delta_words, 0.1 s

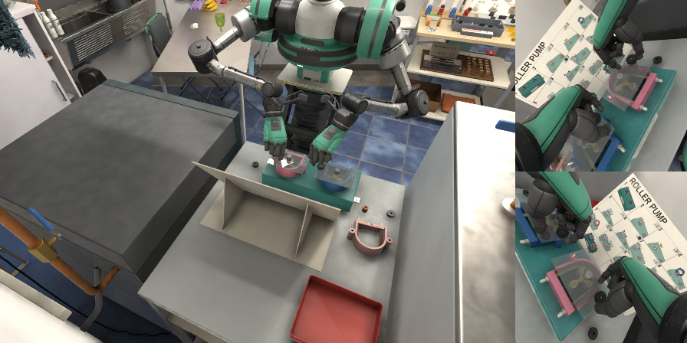R 61 711 745, 0 100 1, 9 1 -100, 25, tips 3 16 124, 15 68 126, 6 44 74, -10 40 66, -21 39 60. L 196 711 710, 0 100 -1, 80 1 60, 16, tips 15 -25 124, 15 -70 126, 6 -43 74, -9 -40 66, -22 -39 59. Base. Camera 834, -2 73 68, 100 2 0

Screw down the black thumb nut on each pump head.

R right 1 up 1 away 25 tipaway 0 close 12t517511500i500500500m500500500r500500500l500500500 L left 15 up 1 near 19 tipaway 0 close 1t499500500i501502500m500500500r500500500l500500500 B499500501
